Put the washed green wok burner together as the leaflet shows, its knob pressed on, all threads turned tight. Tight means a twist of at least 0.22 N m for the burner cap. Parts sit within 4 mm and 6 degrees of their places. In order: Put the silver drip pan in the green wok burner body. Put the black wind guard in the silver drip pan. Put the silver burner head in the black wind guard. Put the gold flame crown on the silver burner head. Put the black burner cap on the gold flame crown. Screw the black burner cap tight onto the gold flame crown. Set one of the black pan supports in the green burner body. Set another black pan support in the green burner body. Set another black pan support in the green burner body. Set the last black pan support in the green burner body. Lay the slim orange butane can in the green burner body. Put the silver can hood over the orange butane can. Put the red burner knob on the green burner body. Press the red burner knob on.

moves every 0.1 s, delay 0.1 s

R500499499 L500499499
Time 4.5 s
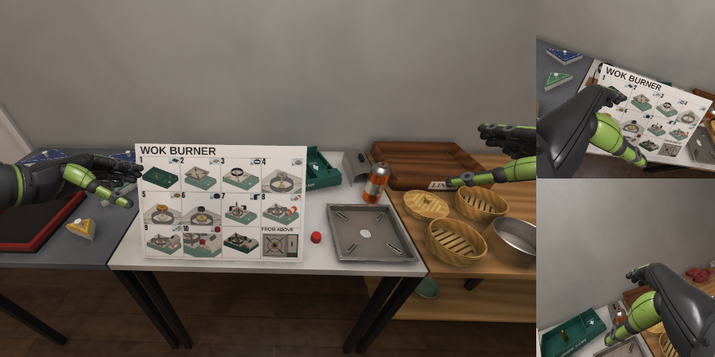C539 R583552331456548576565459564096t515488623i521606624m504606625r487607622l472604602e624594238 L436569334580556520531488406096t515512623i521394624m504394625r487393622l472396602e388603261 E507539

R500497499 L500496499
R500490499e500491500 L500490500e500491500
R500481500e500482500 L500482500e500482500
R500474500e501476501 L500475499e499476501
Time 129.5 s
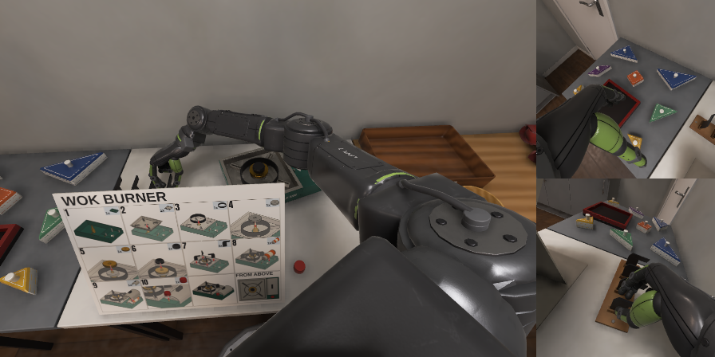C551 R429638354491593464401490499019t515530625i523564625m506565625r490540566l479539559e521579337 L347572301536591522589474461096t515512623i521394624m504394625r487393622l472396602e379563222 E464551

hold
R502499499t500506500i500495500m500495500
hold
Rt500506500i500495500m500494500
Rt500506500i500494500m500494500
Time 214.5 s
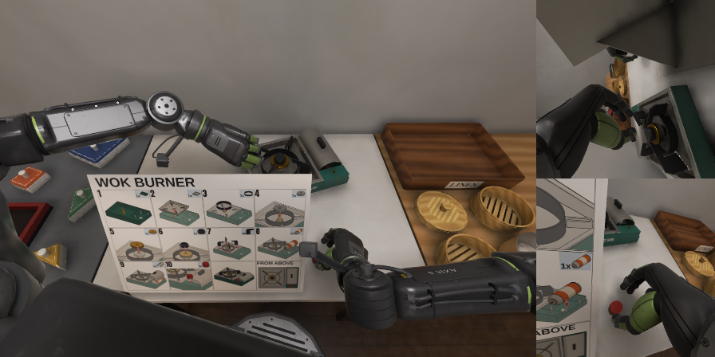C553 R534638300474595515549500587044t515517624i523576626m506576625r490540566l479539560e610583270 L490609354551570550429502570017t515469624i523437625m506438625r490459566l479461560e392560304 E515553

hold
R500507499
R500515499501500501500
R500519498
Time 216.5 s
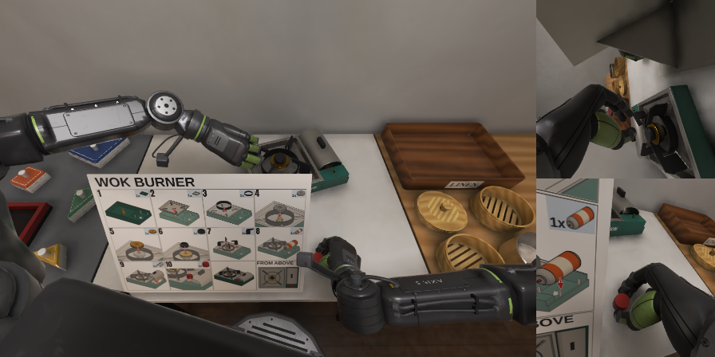C553 R533649300473595516549499587026t515524625i524566626m507566625r490540566l479539560e608587267 L490609354551570550429501570017t515469624i523437625m506438625r490459566l479461560e392560304 E515553

Rm500495500
Rt501509499i500495499m500497499
Rt502524493i499488497m499492496r500501498l500501498
Rt504536486i498483494m499486492r500500497l500500497
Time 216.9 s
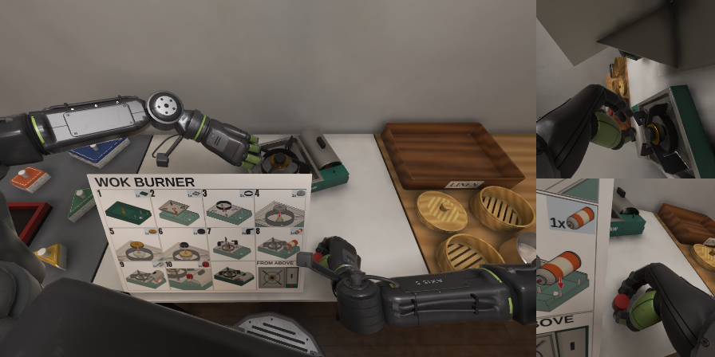C553 R533649300473595516549499587024t515525625i524564625m507562626r490540566l479539559e608587268 L490609354551570550429501570017t515469624i523437625m506438625r490459566l479461560e392560304 E515553

R501498499t502528490i498486495m499488494l501500497
R505491501500501500500i497484495m499487494r500500497l501500497
R511483504500503500500m499486494r500500497
R524478511500507501500t503526491l500500498
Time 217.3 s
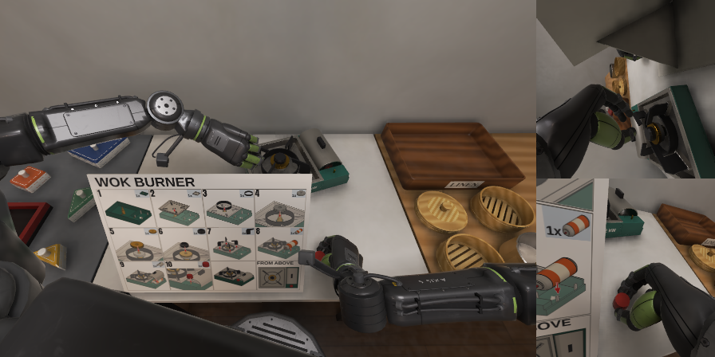C553 R535646300473595516550499586020t515528624i525564625m506562625r490540562l479539556e609587267 L490609354551570550429502570017t515469624i523437625m506438625r490459566l479461560e392559304 E515553

R535476518500510501500r500500497l500500498e520475490
R538475526500512500500e519472493
R535476532501513500500r500501497l500501498e512476497
R530478537501514500500
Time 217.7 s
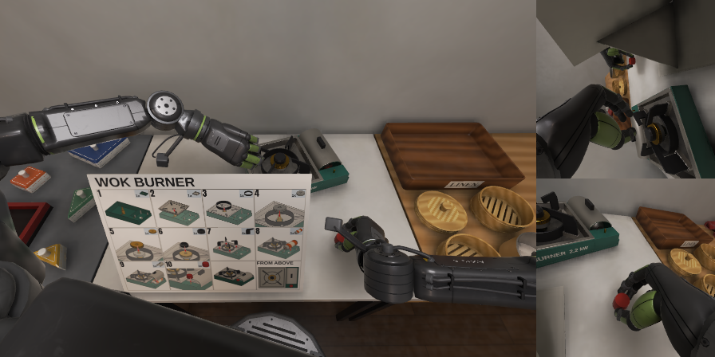C553 R549636310476595520563500577020t515528624i525564626m506562625r491540559l479540553e617577264 L489609354551570550429501570017t515469624i523437625m506438625r490459566l479461560e392560304 E515553

R526479541500514500500
R520481545500515500500r499501499l500501499e493488516
R513484548500515500500e485491524
R504488550500515499500e477497530
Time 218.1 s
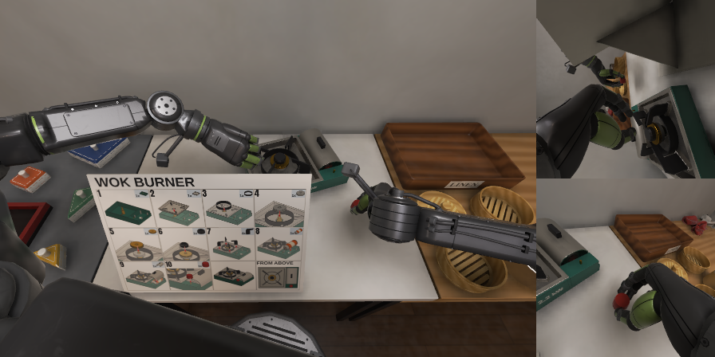C553 R559628329480595525579500562020t515528624i525564626m506562625r490541557l479541552e617570267 L489609354551570550429501570017t515469624i523437625m506438625r490459566l479461560e392560304 E515553

R497492551501516499500t504528490i497483494r500501499l500501499e469501534
R488498549501516500500t504532487i496481493m499484492e459504537
R480502545501515500500t505535485i496479492m499482491r500502499e453506536
R478505535501513500500t505537484i496478491
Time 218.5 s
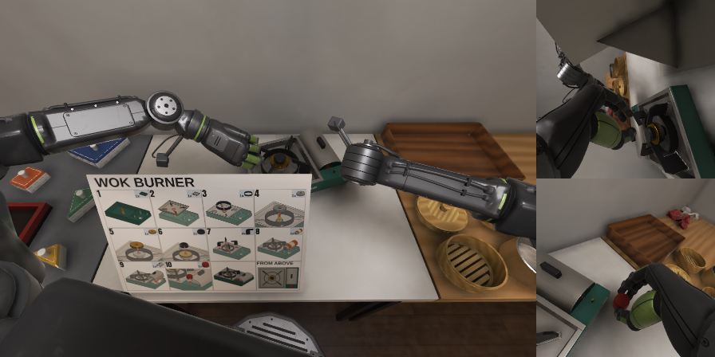C553 R556627351487595529591500542020t515528624i524564626m505562625r490542556l478542551e604570281 L489609353551570550429501570017t515469624i523437625m506438625r490459566l479461560e392559304 E515553

R480506523501510500500
R489504510t504536484
Rt503534486i498479492m501484492
Rt502526491i499483494m502488494
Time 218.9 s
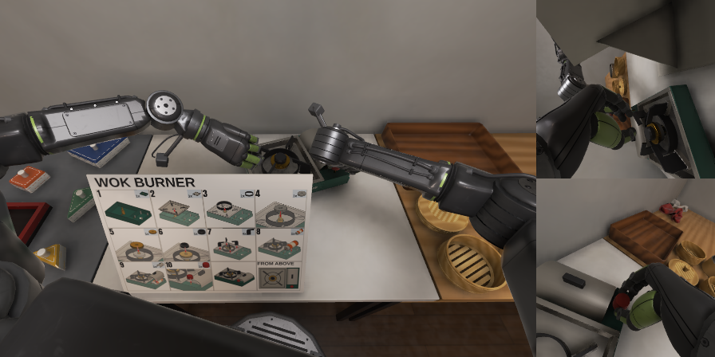C553 R550629360491595531595499531020t515528624i523564626m504561625r490543556l478542551e590573289 L490609353551570550429502570017t515469624i523437625m506438625r490459566l479461560e392559303 E515553

R501499498500500500500
hold
R500500499500500499500 L500499499
R500505499501500496500
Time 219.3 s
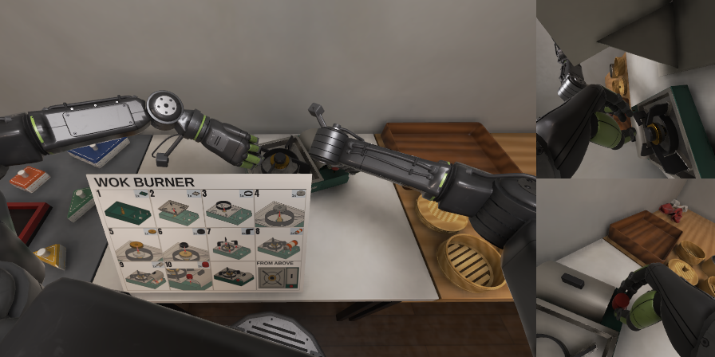C553 R550629360491595531595499531020t515527624i525564625m507562625r490543556l478542551e589573290 L490609353551570550429501570017t515469624i523437625m506438625r490459566l479461560e392559304 E515553

R501510499502500492500
R501511499502500494500
R501510498
R501509498
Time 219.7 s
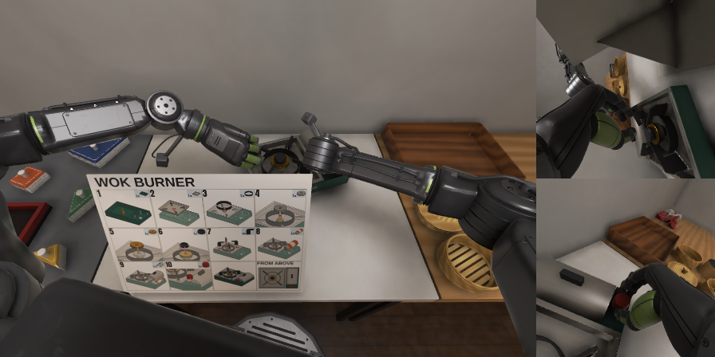C553 R551632360498594533595491531020t515527624i525564625m507562625r490543556l478542551e586575290 L490609353551570550429502570017t515469624i523437625m506438625r490459566l479461560e392559304 E515553

R501511498t503530488i496482493m499486493
Rt503534486i496480492m499484493
Rt504538483m498482491
hold
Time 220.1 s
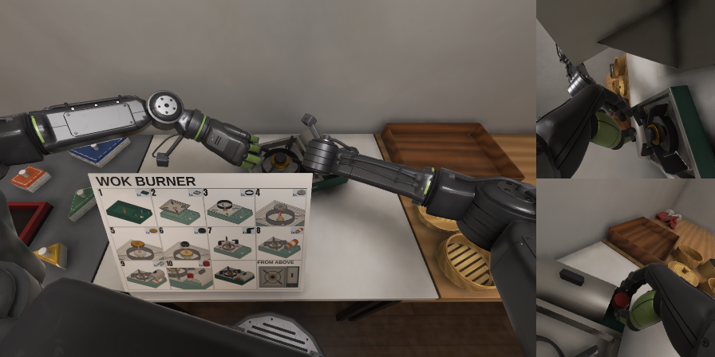C553 R551633361499594534595490530020t515528624i526563625m507562625r490543556l478542551e586575291 L490609354551570550429501570017t515469624i523437625m506438625r490459566l479461560e392559305 E515553

R501510498
Rm500483492
R501505497
R502500497
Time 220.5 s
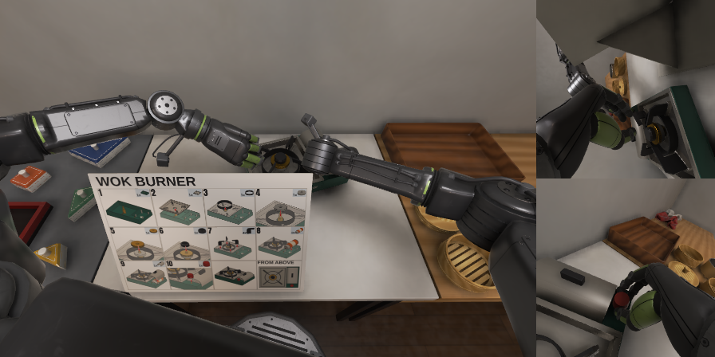C553 R551633361498594534595490531019t515529624i526564625m504562624r490543556l478542551e586575291 L490609354551570550429502570017t515469624i523437625m506438625r490459566l479461560e392560305 E515553

R502496498e501495501
R501492498e501492502
R500492498t504533486i495481493m501484492
Rt503526491i495485495m502488494
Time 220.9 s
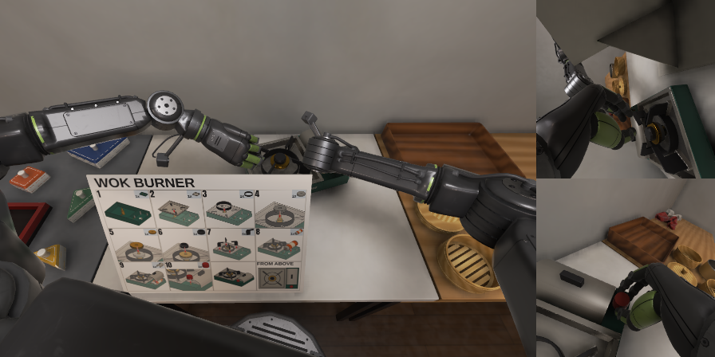C553 R550631360498594533595491531019t515529624i526564625m504561625r490543556l478542551e586574290 L490609353551570550429502570017t515469624i523437625m506438625r490459566l479461560e392559303 E515553

hold
hold
R502502498504500501500
R502505497507500502500
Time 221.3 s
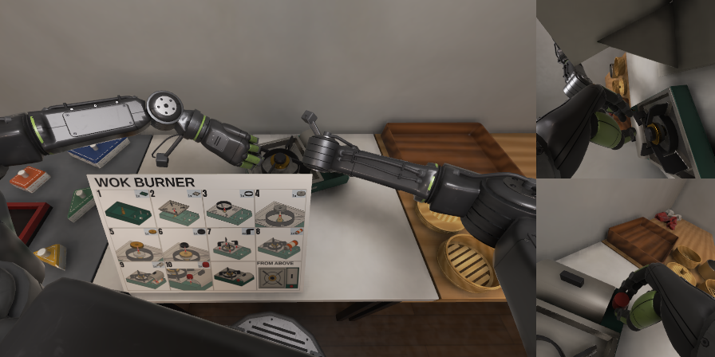C553 R550631360498594533595491531020t515528624i524565626m506562625r490543556l478542551e587573291 L490609353551570550429502570017t515469624i523437625m506438625r490459566l479461560e392559304 E515553

R502507496
R501507497
R500507499501500500500
R500506499
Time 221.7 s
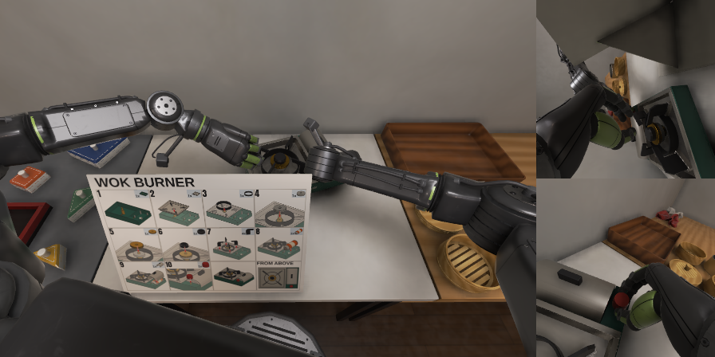C553 R551634360497592539595491530020t515528624i524565626m506562625r490543556l478542551e588576289 L490609353551570550429501570017t515469624i523437625m506438625r490459566l479461560e392559304 E515553

R501504499
Rt504527490i498485495m499487494
Rt504530488i498483494m499485493
Rt505534486i497481494m499483492
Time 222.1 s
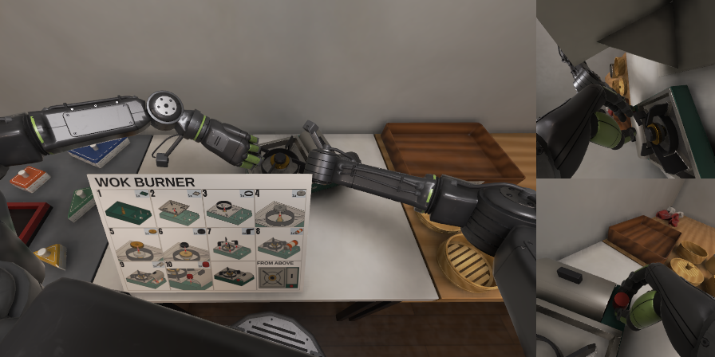C553 R551635360497592539595490530020t515528624i524565626m505562625r490543556l478542551e588577289 L490609353551570550429501570017t515469624i523437625m506438625r490459566l479461560e392559304 E515553

Rt503527490i497485495m500487494
Rt501509498i499495499m501496499
Rt500499500i500501500m501501500
Rt500497500i500503500m500504500
